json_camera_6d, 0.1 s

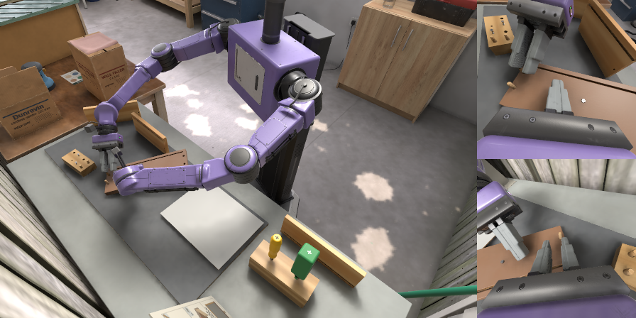R -470 34 1025, 10 99 -13, -99 11 5, 22. L -393 43 1025, -35 -10 93, 91 -28 31, 0. Base. Camera 1624, 4 -67 -74
{"right": {"position": [-0.470, 0.034, 1.025], "rotation": [-0.068, -0.128, -0.989, -0.993, 0.110, 0.054], "gripper": 0.022}, "left": {"position": [-0.393, 0.043, 1.025], "rotation": [-0.226, -0.956, -0.187, 0.910, -0.276, 0.310], "gripper": 0.000}, "base": [0.000, 0.000, 0.000]}

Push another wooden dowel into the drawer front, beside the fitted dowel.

{"right": {"position": [-0.468, 0.051, 1.044], "rotation": [-0.087, -0.084, -0.993, -0.989, 0.130, 0.075], "gripper": 0.022}, "left": {"position": [-0.394, 0.049, 1.031], "rotation": [-0.235, -0.955, -0.180, 0.912, -0.280, 0.299], "gripper": 0.000}, "base": [0.000, 0.000, 0.000]}
